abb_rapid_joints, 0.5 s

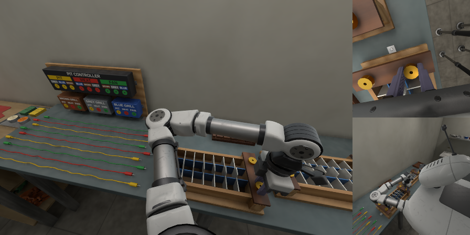R joints -26 91 74 132 78 101 166, 505 -218 954, 0 0 -100, -100 7 0, 27. Torso joints 605. Base. Camera 254 16 1408, 77 15 -63, 19 -98 0
MoveAbsJ [-26.3,91.4,74.1,132.5,78.2,100.5,166.3], vmax, fine, tool0;
g_MoveTo 27.0;
Set_torso [604.9];
Set_base [0.0,0.0,0.0];

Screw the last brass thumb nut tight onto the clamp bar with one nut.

MoveAbsJ [-26.3,91.5,74.2,132.4,78.1,100.7,166.0], vmax, fine, tool0;
g_MoveTo 42.0;
Set_base [0.1,-0.1,0.0];
